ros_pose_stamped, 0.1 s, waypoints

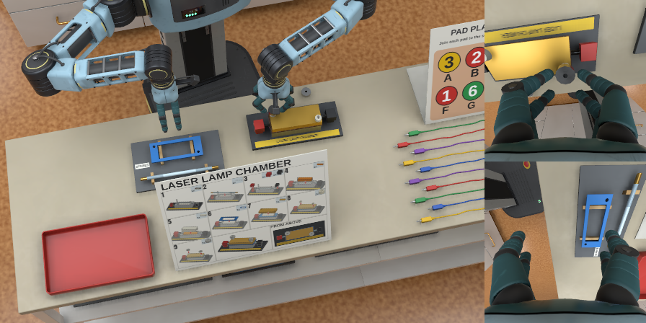R 348 -196 935, 1 0 -100, 98 -21 1, 112, tips 19 -66 131, 19 66 131, -19 66 131, -19 -66 131. L 427 74 894, 0 0 -100, -32 -95 0, 33, tips 18 25 131, 19 -25 131, -19 -25 131, -19 25 131. Base. Camera 1239 -310 2625, -36 13 -92, 36 93 -1
right_pose: {position: {x: 0.3479, y: -0.1963, z: 0.9347}, orientation: {x: 0.776, y: 0.630, z: 0.003, w: 0.002}}
right_gripper: {position: 0.1117}
right_thumb: {thumb_x: 0.0186, thumb_y: -0.0660, thumb_z: 0.1311}
right_index: {index_x: 0.0186, index_y: 0.0659, index_z: 0.1311}
right_middle: {middle_x: -0.0186, middle_y: 0.0658, middle_z: 0.1312}
right_ring: {ring_x: -0.0186, ring_y: -0.0658, ring_z: 0.1312}
left_pose: {position: {x: 0.4269, y: 0.0741, z: 0.8941}, orientation: {x: -0.986, y: 0.164, z: 0.000, w: 0.000}}
left_gripper: {position: 0.0335}
left_thumb: {thumb_x: 0.0183, thumb_y: 0.0250, thumb_z: 0.1310}
left_index: {index_x: 0.0186, index_y: -0.0246, index_z: 0.1306}
left_middle: {middle_x: -0.0186, middle_y: -0.0248, middle_z: 0.1308}
left_ring: {ring_x: -0.0186, ring_y: 0.0249, ring_z: 0.1308}
base: {forward: 0.0000, left: 0.0000, turn_left: 0.000}

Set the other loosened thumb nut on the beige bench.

right_pose: {position: {x: 0.3479, y: -0.1964, z: 0.9346}, orientation: {x: 0.780, y: 0.625, z: 0.005, w: 0.002}}
right_thumb: {thumb_x: 0.0186, thumb_y: -0.0658, thumb_z: 0.1312}
right_index: {index_x: 0.0186, index_y: 0.0657, index_z: 0.1312}
right_middle: {middle_x: -0.0186, middle_y: 0.0657, middle_z: 0.1312}
right_ring: {ring_x: -0.0186, ring_y: -0.0657, ring_z: 0.1312}
left_pose: {position: {x: 0.4285, y: 0.0786, z: 0.8943}, orientation: {x: -0.960, y: 0.279, z: 0.001, w: 0.000}}
left_gripper: {position: 0.0336}
left_thumb: {thumb_x: 0.0182, thumb_y: 0.0254, thumb_z: 0.1310}
left_index: {index_x: 0.0186, index_y: -0.0247, index_z: 0.1305}
left_middle: {middle_x: -0.0186, middle_y: -0.0251, middle_z: 0.1309}
left_ring: {ring_x: -0.0186, ring_y: 0.0252, ring_z: 0.1309}
base: {forward: 0.0006, left: -0.0007, turn_left: 0.001}
